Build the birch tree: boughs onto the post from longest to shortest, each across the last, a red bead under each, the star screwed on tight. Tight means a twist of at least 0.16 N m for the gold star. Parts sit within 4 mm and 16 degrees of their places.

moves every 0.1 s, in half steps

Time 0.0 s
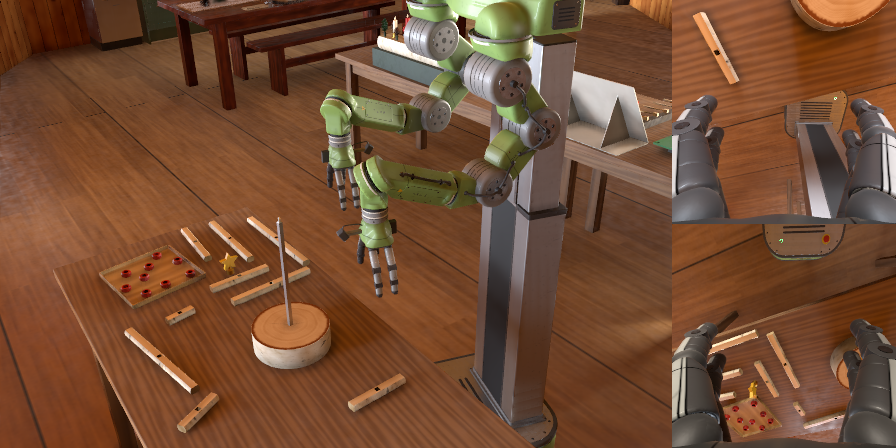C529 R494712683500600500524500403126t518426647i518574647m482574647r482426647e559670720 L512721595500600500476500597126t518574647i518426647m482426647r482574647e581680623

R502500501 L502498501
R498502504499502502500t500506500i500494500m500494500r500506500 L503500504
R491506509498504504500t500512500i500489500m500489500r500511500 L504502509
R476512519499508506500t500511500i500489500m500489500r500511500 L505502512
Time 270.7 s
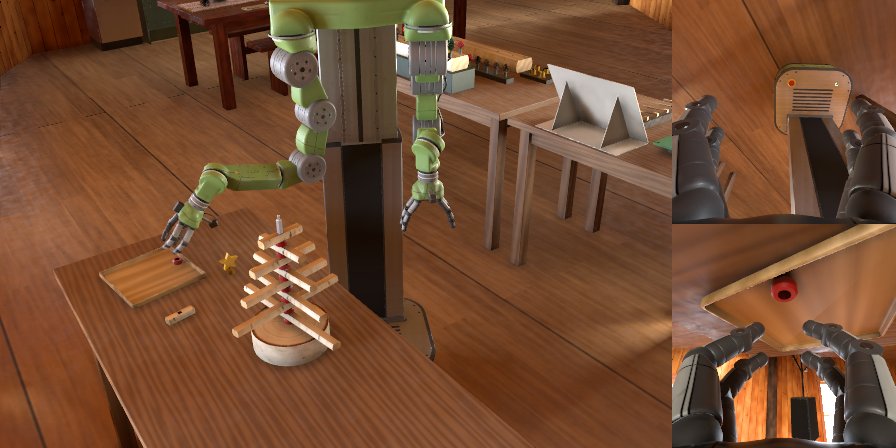C529 R360760710437576484525500403036t518474646i518526646m482526647r482474647e467721756 L558756714500600500400500497126t518574647i518426647m482426647r482574647e566710789

R501500498
hold
R500502500
R501510498500498500500
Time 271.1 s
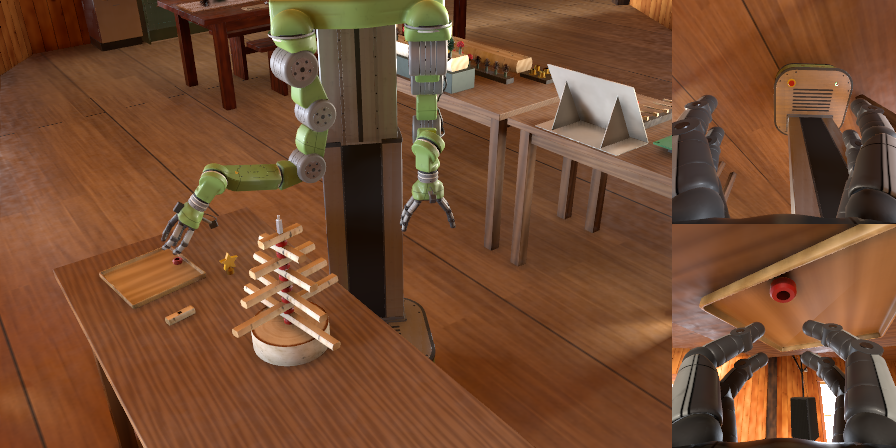C529 R360760710437576484525500403036t518474646i518526646m482526647r482474647e467721756 L558756714500600500400500497126t518574647i518426647m482426647r482574647e566710789

R502522496498494499500
R502538496498492499500
R503550499500494500500
R501542498
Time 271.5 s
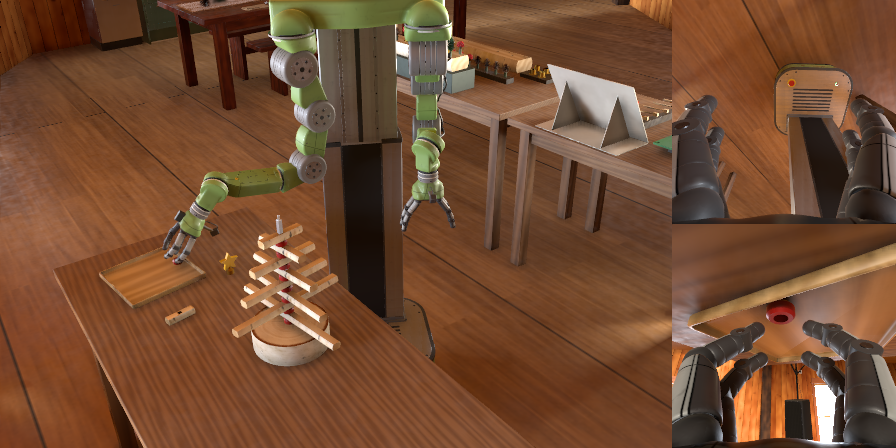C529 R360769709439577481529500404036t518474646i518526646m482526647r482474647e468721756 L558756714500600500400500496126t518574647i518426647m482426647r482574647e566710789

R500528500500498500500
R500512500
hold
hold
R502500501t500501501i500498501m500496500r500503500
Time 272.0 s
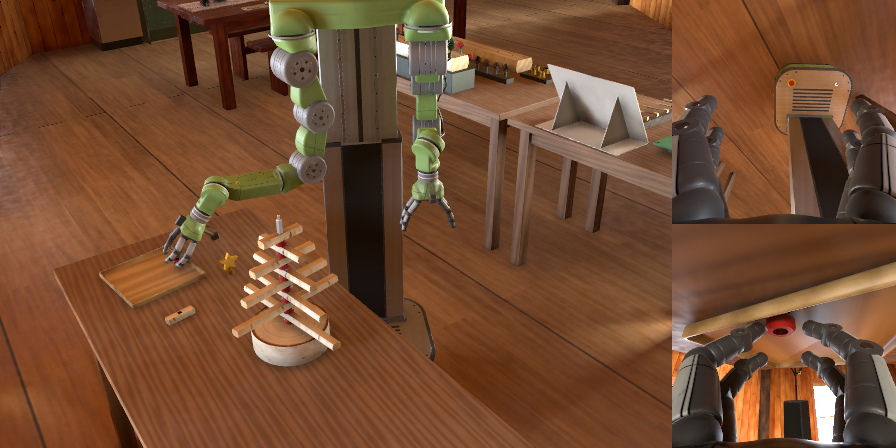C529 R360771709439577480530500405036t518474646i518526646m482526647r482474647e467722756 L558756714500600500400500497126t518574647i518426647m482426647r482574647e566710789

Rt500504501i500496501m500494500r500505500
Ri500495500r500505500
Rt500505500i500494500m500496500r500504500
Rt500506498i500491497m500491497r500508498
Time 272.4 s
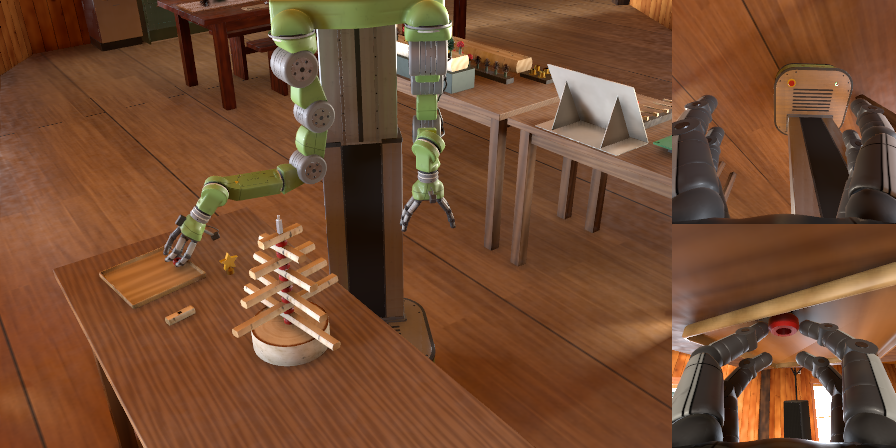C529 R360771709439577480530500405028t518479647i518523647m482520647r482479647e468721756 L558756714500600500400500496126t518574647i518426647m482426647r482574647e566710789

Rt500512496i500482494m500483494r500517494
R500498500t500508497i500487496m500488496r500511496
R500488500t500504499i500493499m500498500r500502500
R501476498t500502499i500496499m500506502r500493502
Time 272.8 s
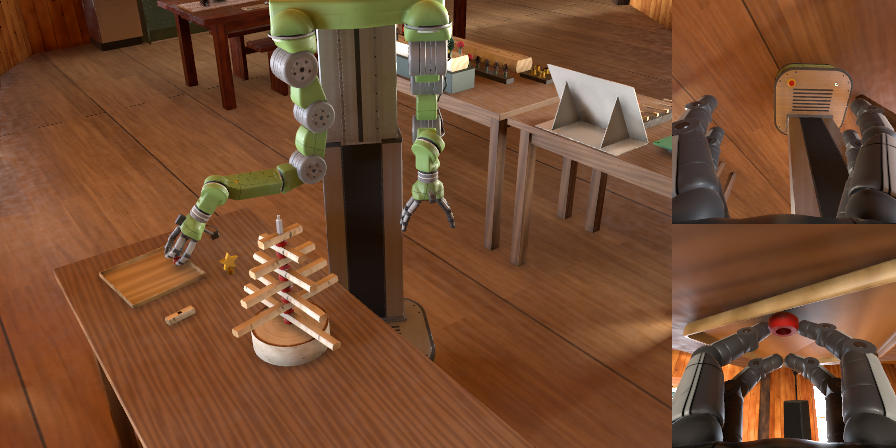C529 R360770709439577481530500405025t518480646i518521647m482509643r482490643e468721756 L558756714500600500400500497126t518574647i518426647m482426647r482574647e566710789

R507456490
R518438480r500496501
R534426462t500504499m500502501
R549426447500502500500
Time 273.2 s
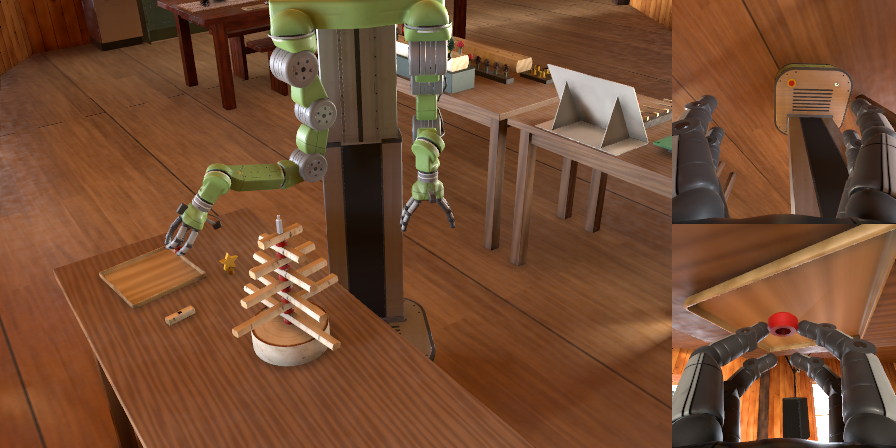C529 R365757703438576481530500405026t518479646i518521646m482514645r482485645e468720757 L558756714500600500400500496126t518574647i518426647m482426647r482574647e566710789

R556424437t500506498i500493498m500498499r500503499
R559424436i500492498m500496499r500504499
R557424435t500507498i500491497m500495498r500505499
R557424435i500490497
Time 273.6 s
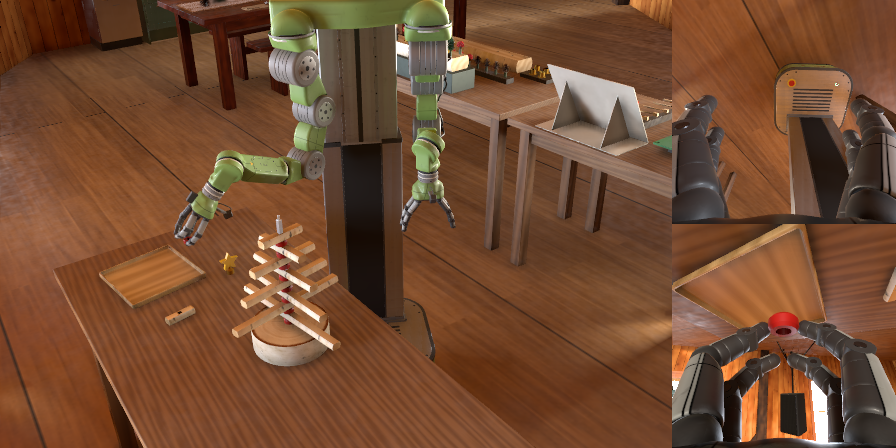C529 R377742690438576481529500404025t518480646i518521646m482510644r482489644e466719756 L558756714500600500400500497126t518574647i518426647m482426647r482574647e566710789

R557424435501502498500m500498500
R557424435t500505499i500492498m500501501r500499501
R557424435t500504499i500494498m500503501r500497501
R557424435t500503499i500495499m500504501r500495501e477474449
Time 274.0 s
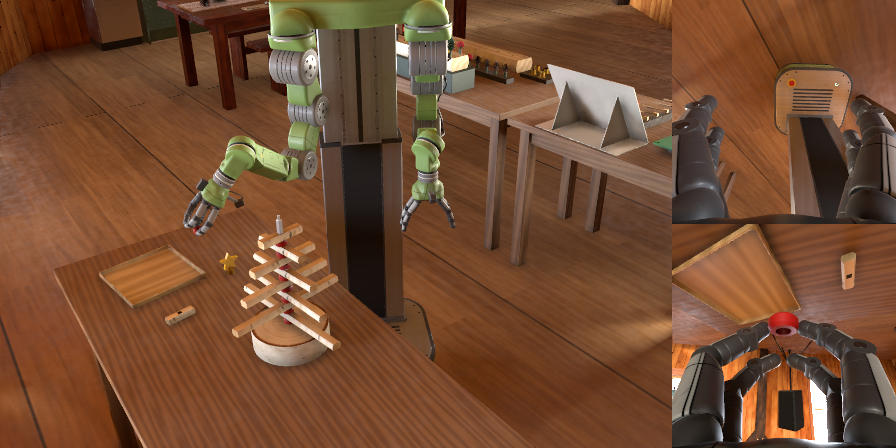C529 R389726677438576482528500404025t518480646i518521646m482511644r482488644e461716749 L558756714500600500400500497126t518574647i518426647m482426647r482574647e566710789

R559424436t501502499i500497499m500505501r500495501e483468443 Le500504500
R556422437500502500500m500504501r500496501
R559424436m500502501r500498501
R557424435t500506498i500493498m500497499r500503499
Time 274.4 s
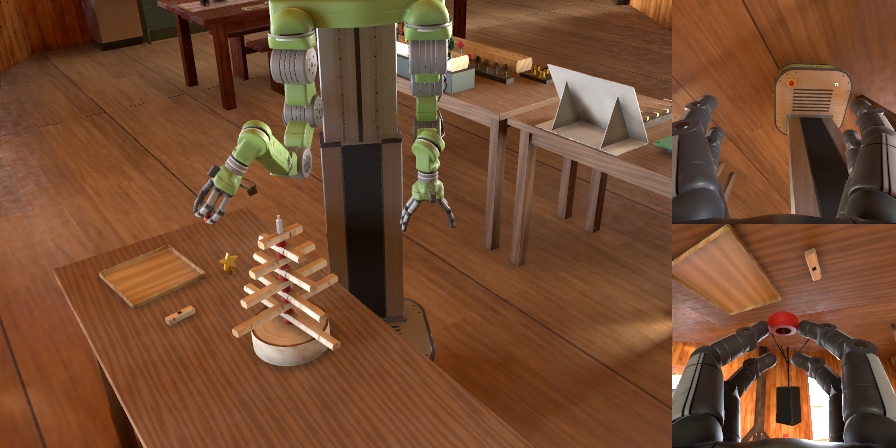C529 R401711664438576483527500404026t519479646i518521646m482515645r482484646e458709736 L558756714500600500400500496126t518574647i518426647m482426647r482574647e566710789

R556424437i500491498m500495499r500505499
R558422438i500492498m500496499r500504499
R559426436t500503500i500495499m500501501r500499501
R560428435498502499500r500498501
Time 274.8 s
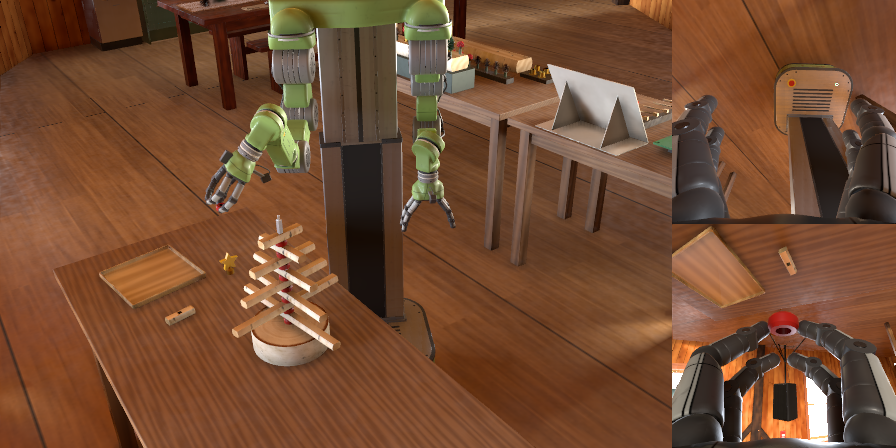C529 R413696651438577483527501404025t519479646i518521646m482512645r482487645e459698722 L558756714500600500400500496126t518574647i518426647m482426647r482574647e566710789

R563432434
R565436433m500501500r500499500
R566442431500500500500i501496499m500502500r500498500
R568448428t500503499i501497499m500502500r500497500
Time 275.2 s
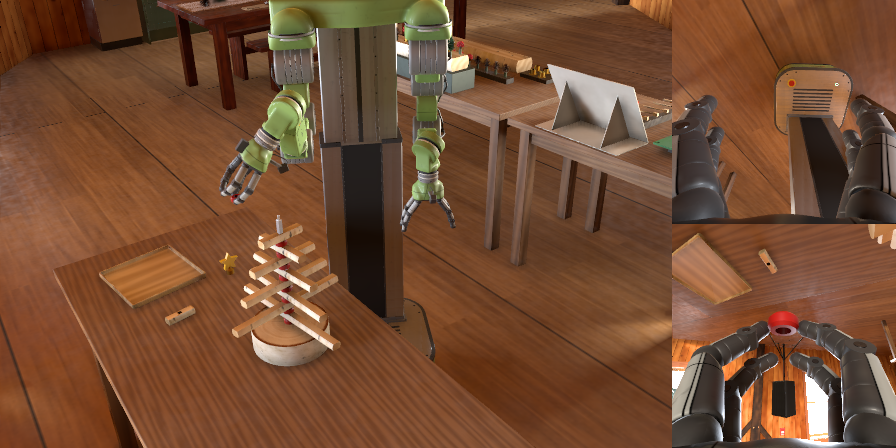C529 R427683636438577484525501403026t519479647i518521646m482514645r482485645e464685708 L558756714500600500400500497126t518574647i518426647m482426647r482574647e566710789

R570456424t500502499i501498499m500503500
R573464423498500499500i501498500m500502501r500498501
R573472423i501498500e537436445 Le500502500
R574480422t500504499i501494499m500498500r500502500e539442444
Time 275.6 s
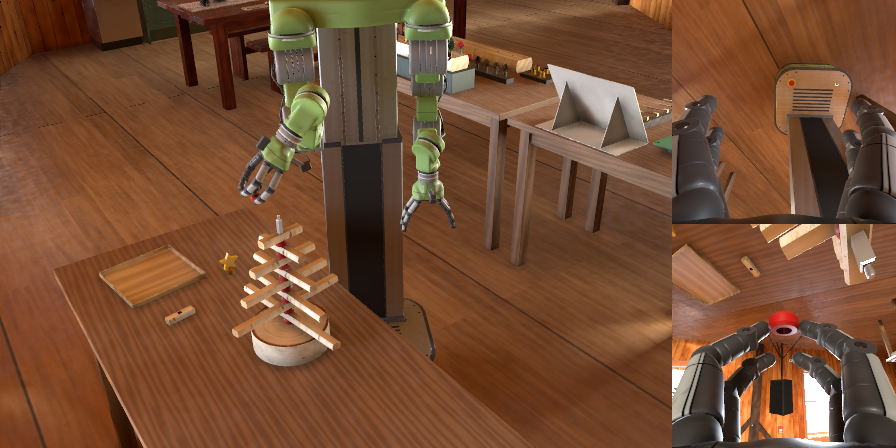C529 R442676620438577485524501403026t519479646i518522647m482516646r482482646e471671695 L558756714500600500400500496126t518574647i518426647m482426647r482574647e566710789

R567490429i501493498m500496499r500504499e536458446
R557498440i501493498m500497499r500503499e533472452
R538502459i501495498m500499499r500501499e522480468 Le500494500
R522502476498500499500t500503499i501496499m500501500r500498500
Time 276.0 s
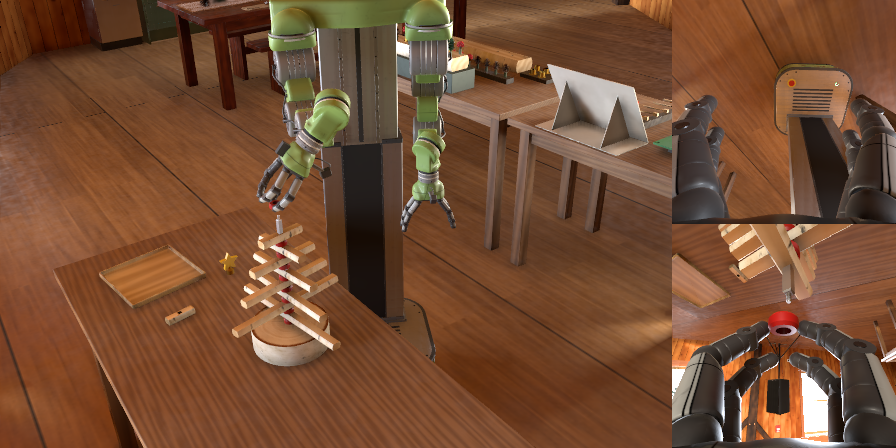C529 R452675608437577485524501403025t519480647i518521646m482513645r482486645e478663685 L558756714500600500400500497126t518574647i518426647m482426647r482574647e566711789

R509500491t500502500i501497500m500502501
Ri501497500m500503501r500497501
R499500502498498499500i501497500
Ri501497499
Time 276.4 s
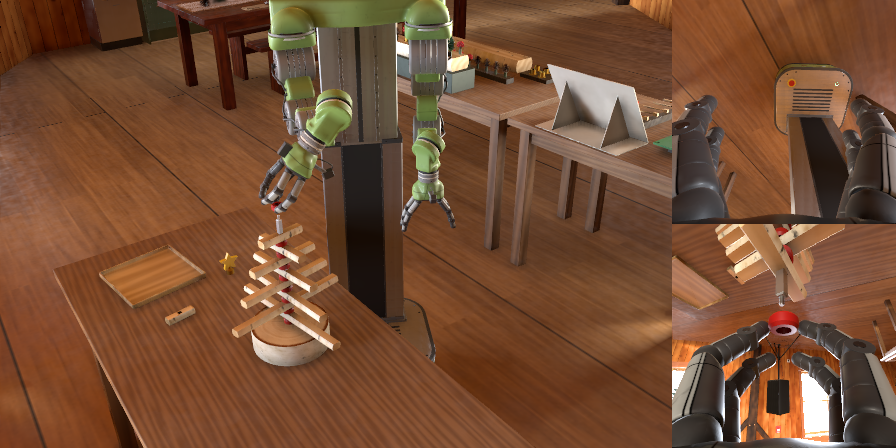C529 R453676607438577485525500403026t519479647i518522647m482516646r482483646e478662684 L558756714500600500400500497126t518574647i518426647m482426647r482574647e566710789

Ri501497499
Rt500502499m500501500
Ri501498499r500499500
R497498505
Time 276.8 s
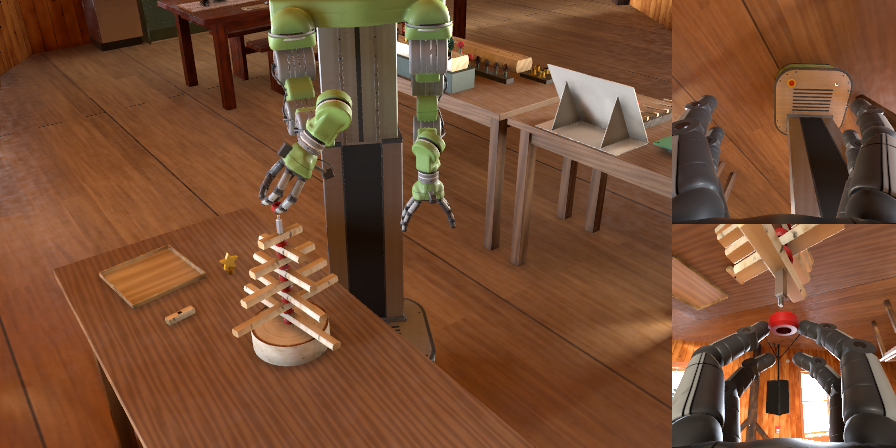C529 R453676607438577484525500403026t519479647i518522647m482517646r482482646e478662684 L558756714500600500400500496126t518574647i518426647m482426647r482574647e566710789

hold
Ri501496499m500499500r500501500
Rt500503499i501494498m500498499r500503499
Ri501494498m500497499
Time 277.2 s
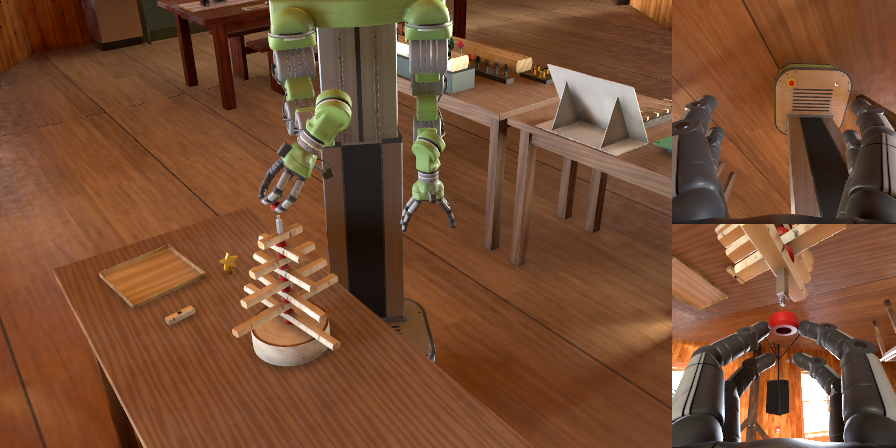C529 R453676607438577484525500403026t519480647i518521647m482516646r482483646e478663685 L558756714500600500400500496126t518574647i518426647m482426647r482574647e566710789

Ri501495499
R498504504i501495499 Le500512496
R498514504i501495499
R497522505
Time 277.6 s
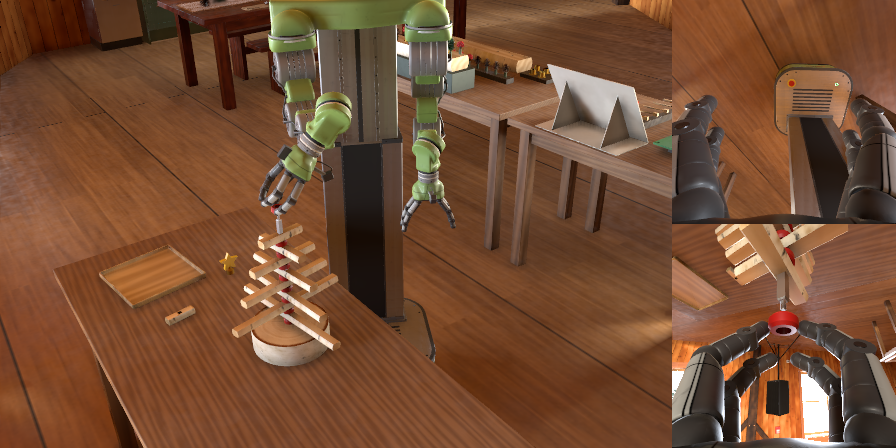C529 R453678607438577484525500403026t519479647i518521647m482514645r482484645e478664685 L558756714500600500400500497126t518574647i518426647m482426647r482574647e566711789

R498524504i501496499m500501500
R498528504i501496499r500499500
R501528503i501496499
R501532503i501496499
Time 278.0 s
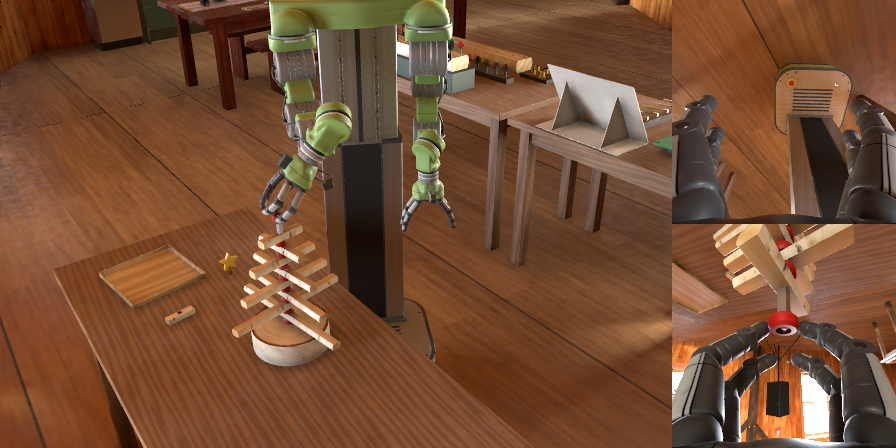C529 R453684608438577484525500403026t519479647i518521647m482515645r482484645e478668685 L558756714500600500400500497126t518574647i518426647m482426647r482574647e566711789

R499538502i502496499
R498540504t499504499i502495499m500499500r500501500
R498530504i502495499m500498500
R501518503i502495499r500502500
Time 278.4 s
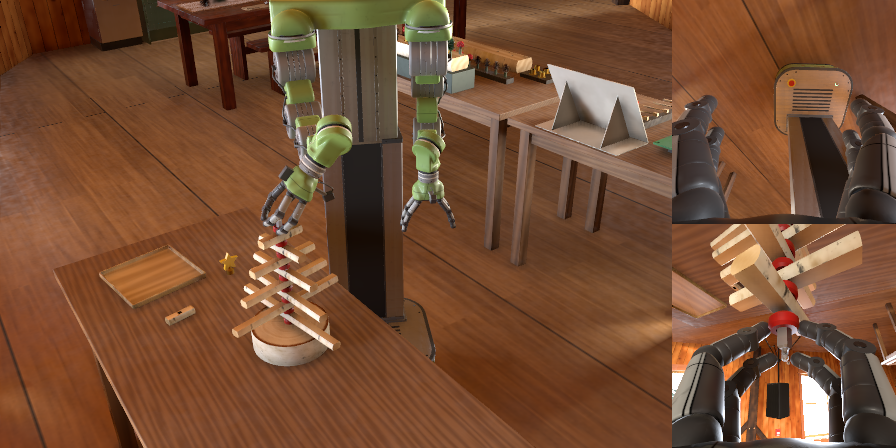C529 R453691608438577485525500403025t518480647i518521647m482514645r482484645e478674687 L558756714500600500400500497126t518574647i518426647m482426647r482574647e566711789

Rt500503499i502495499r500501500
Rt500502499i502496499m500501500r500499500
Ri501497500m500502501r500498501
Ri501497499m500503501
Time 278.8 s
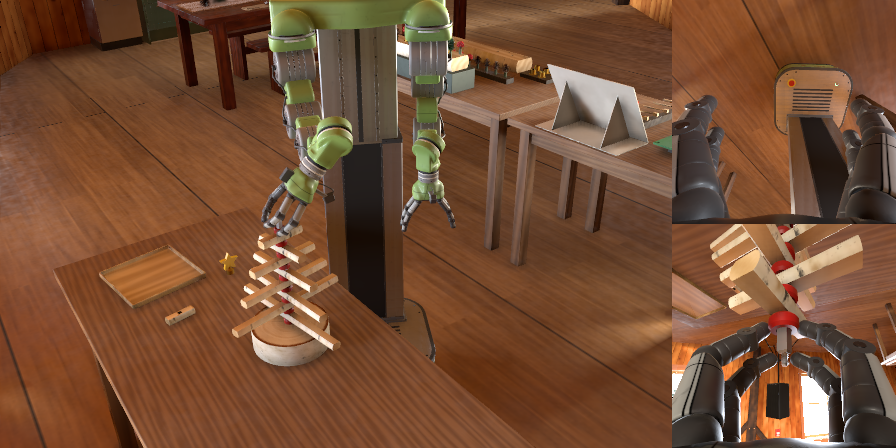C529 R453691608438577484525500403025t518480646i518521647m482514646r482484646e478674687 L558756714500600500400500497126t518574647i518426647m482426647r482574647e566711789

Rt500501500i501499499m500501500
R499500502t500500501i500500499m500499499r500501499
Rt500499500i500501500m500499499r500501499
Rt500498500i500502501m500501500r500499500
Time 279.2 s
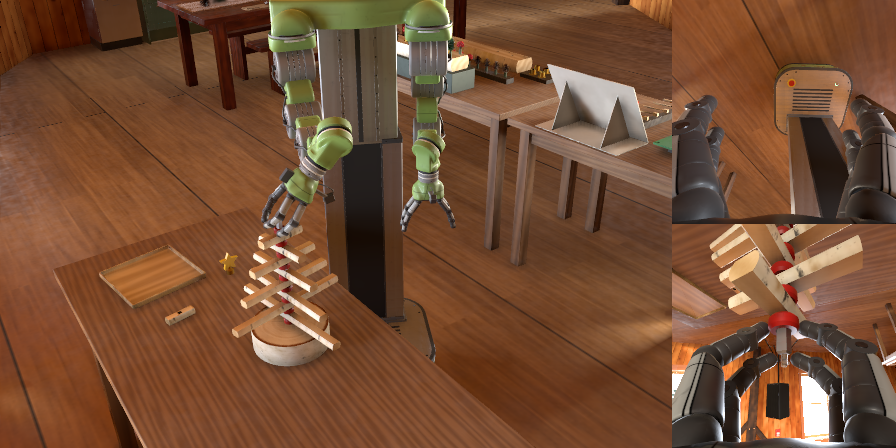C529 R453692608438577484525500403027t518479647i518522647m482514645r482484645e478674687 L558756714500600500400500497126t518574647i518426647m482426647r482574647e566711789

Rt500498499i500502500m500502500r500497500
Rt500497500i500503500m500504500r500496500
Rt500495500i500505500m500511501r500491501
Ri500504500r500491501
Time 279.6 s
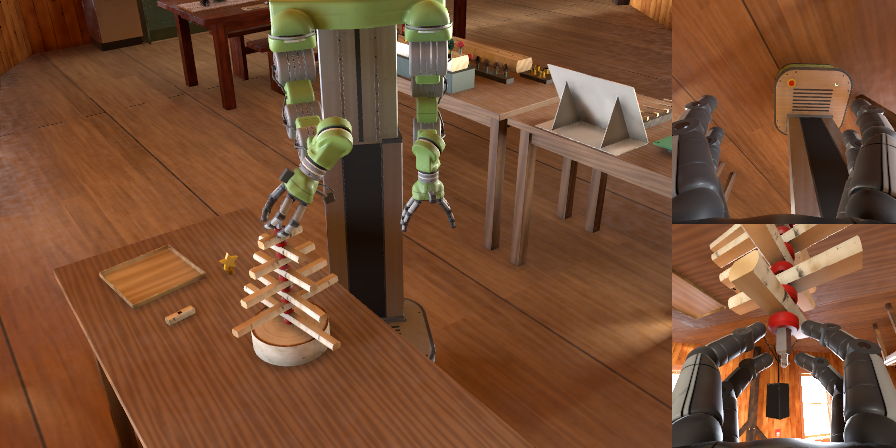C529 R453692608438577484525500403036t518474647i518526647m482521646r482478646e478674687 L558756714500600500400500496126t518574647i518426647m482426647r482574647e566711789

Rm500508501
hold
R504496505t501500500
R512494507m500501500
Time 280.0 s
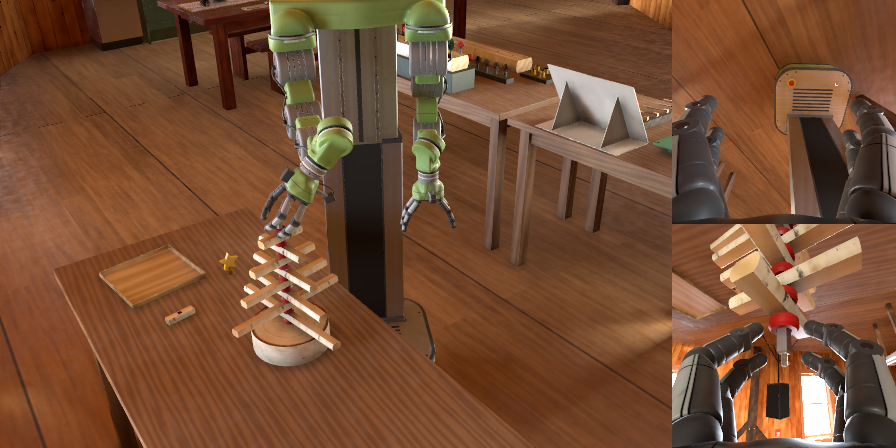C529 R454691608438577484525500403039t518473647i518528647m482526646r482473646e478674687 L558756714500600500400500497126t518574647i518426647m482426647r482574647e566711789

R530486512
R552474517
R555462529499498497500
R538448548501496494500m500501500
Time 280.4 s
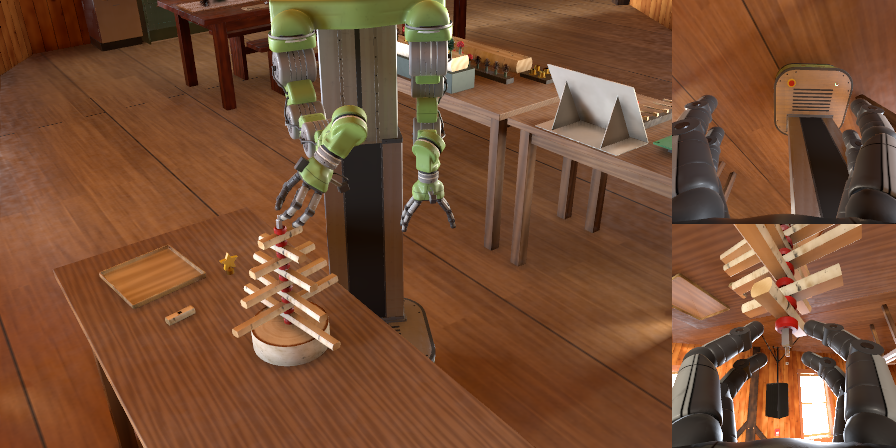C529 R463686612439577483526500403039t519473647i518528647m482527646r482473646e482671689 L558756714500600500400500497126t518574647i518426647m482426647r482574647e566711789

R499452565503494490500
R455468576505492487500
R421496576507490483500
R406522565509490480500
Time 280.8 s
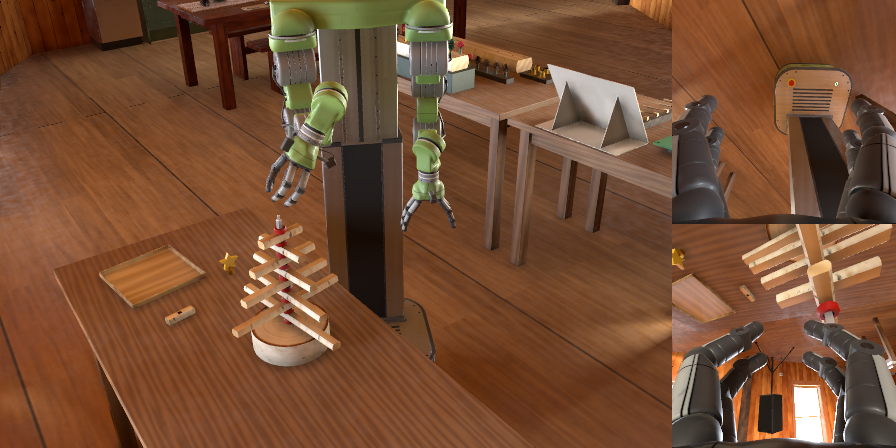C529 R454681626448583481533499406039t519473647i518528647m482528646r482473646e476670700 L558756714500600500400500496126t518574647i518426647m482426647r482574647e566711789

R405544554509488480500
R409558542509488482500
R414568533509490482500
R421574525509490484500
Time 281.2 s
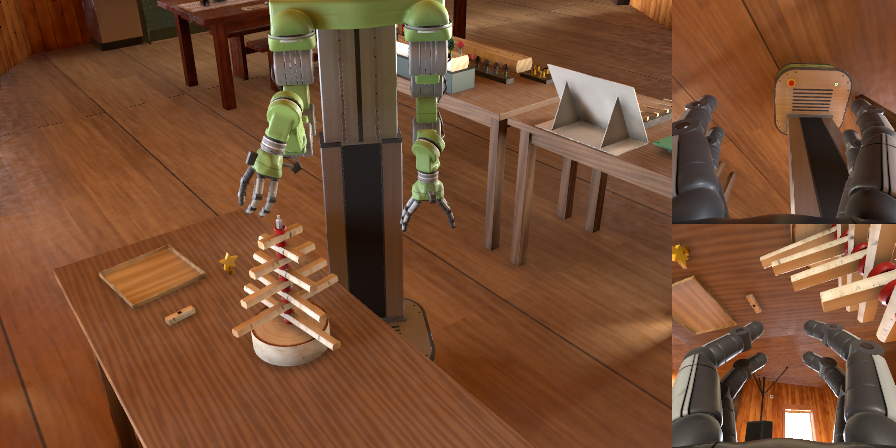C529 R436694634462591483540500408039t519473647i518528647m482528646r482473646e464680708 L558756714500600500400500496126t518574647i518426647m482426647r482574647e566711789

R423580520508490486500
R425584517508490486500
R427584513508490486500
R428586511508490486500
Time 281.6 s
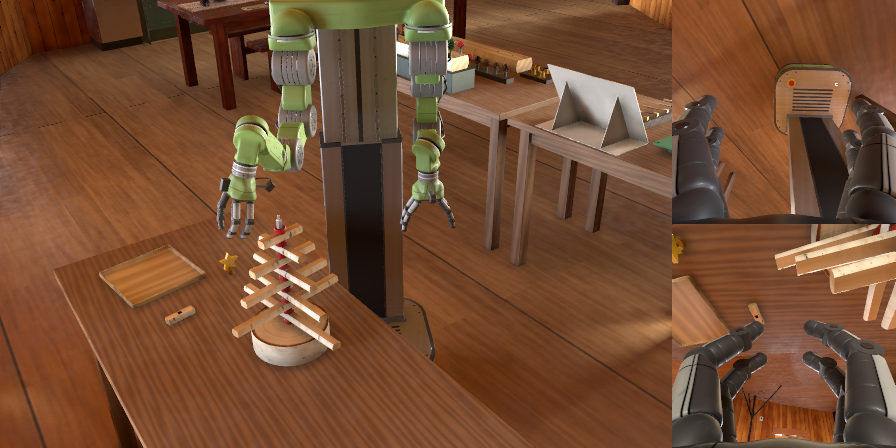C529 R421712637473595486547500412039t519473647i518528647m482528646r482473646e455691710 L558756714500600500400500496126t518574647i518426647m482426647r482574647e566711789

R428586511508490486500
R431584511507490488500
R431586511507490488500
R431586511507490488500
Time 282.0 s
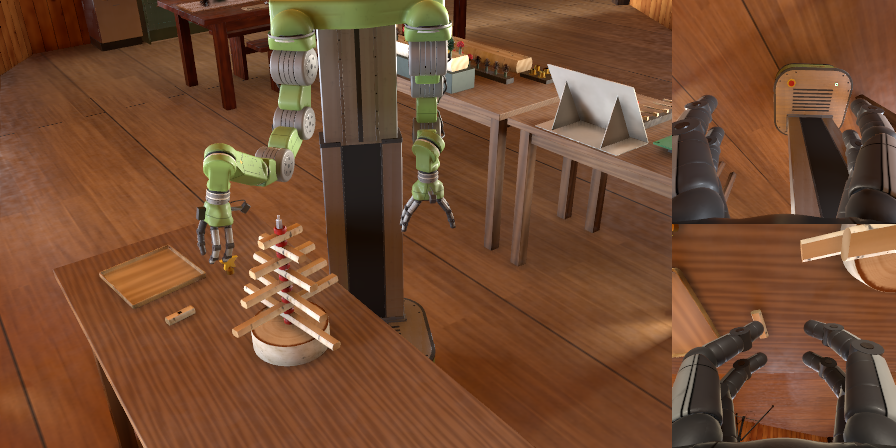C529 R407730639483598490554500416039t519473647i518528647m482528646r482473646e446698710 L558756714500600500400500497126t518574647i518426647m482426647r482574647e566711789

R429586510507490488500
R429584510507490488500
R431586511508490489500
R432586509507490490500
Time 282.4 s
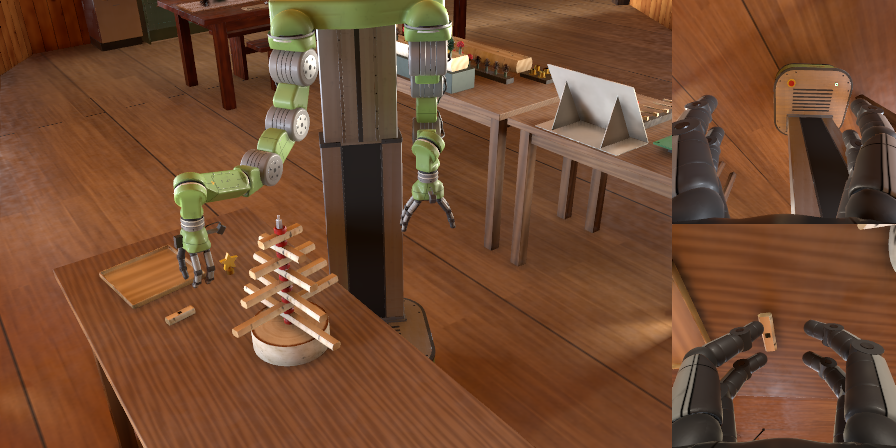C529 R392749641493600496559501420039t519473647i518528647m482528646r482473646e437700709 L558756714500600500400500497126t518574647i518426647m482426647r482574647e566711789

R436580509507490490500
R443568508505492491500
R456552506503494495500
R471534503502496496500
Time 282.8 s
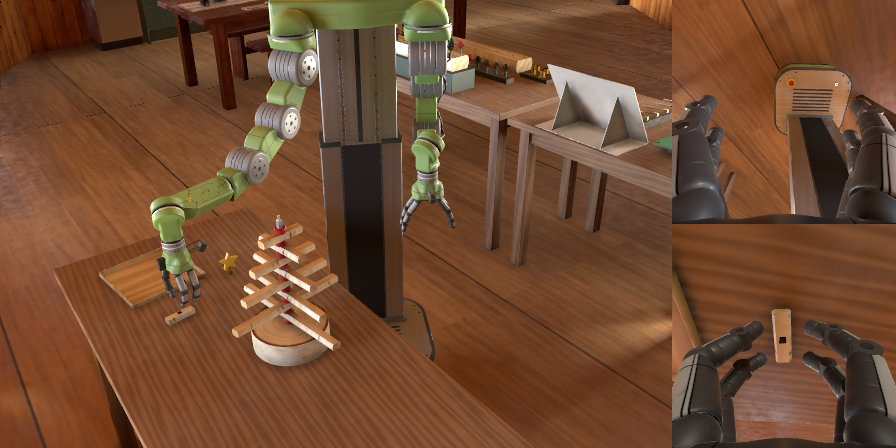C529 R381763642500600500564500423039t519473647i518528647m482528646r482473646e428696705 L557756714500600500400500496126t518574647i518426647m482426647r482574647e566711789

R486516501
hold
R501498503
Re498472495
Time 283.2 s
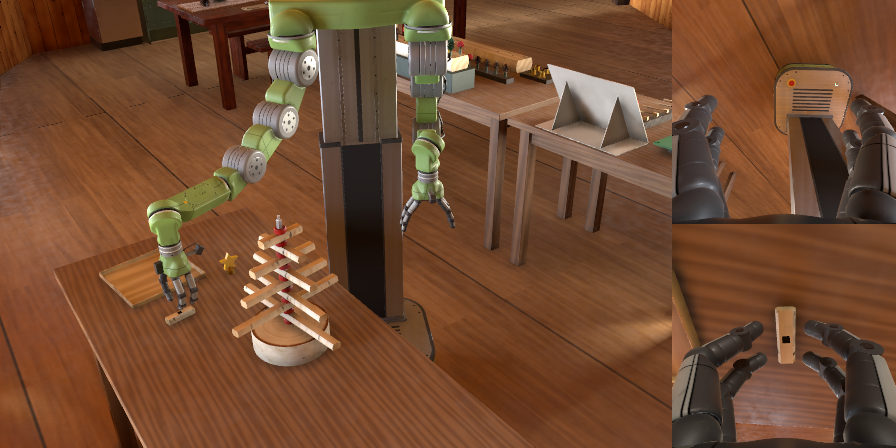C529 R380764642500600500564500423039t519473647i518528647m482528646r482473646e426694704 L558756714500600500400500496126t518574647i518426647m482426647r482574647e566711789

hold
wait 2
R504496500
hold
hold
